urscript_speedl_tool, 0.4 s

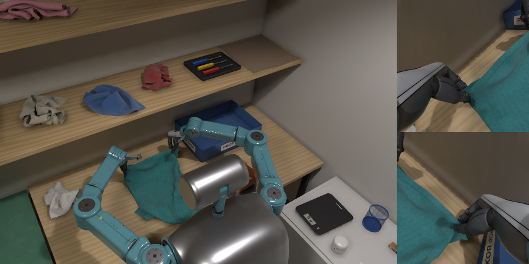R -80 1214 1282, -12 99 -10, -66 0 75, 0, tips 15 39 125, 22 50 126, 8 49 125. L -291 1215 1148, 14 99 6, 40 0 -92, 0, tips 14 -40 125, 21 -52 126, 3 -49 127. Base. Camera 1311, 3 65 76, 100 -4 0

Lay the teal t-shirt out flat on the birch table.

speedl(in_tool([-0.015, 0.044, 0.055, 0.00, -0.10, 0.00]), a=5) # right
rq_move(255) # right
set_thumb([0.000, 0.000, 0.000]) # right
set_index([0.000, 0.000, 0.000]) # right
set_middle([0.000, 0.000, 0.000]) # right
speedl(in_tool([-0.015, -0.044, 0.055, -0.01, -0.09, 0.00]), a=5) # left
rq_move(255) # left
set_thumb([0.000, 0.000, 0.000]) # left
set_index([0.000, 0.000, 0.000]) # left
set_middle([0.000, 0.000, 0.000]) # left
set_base([0.000, 0.000, 0.000])
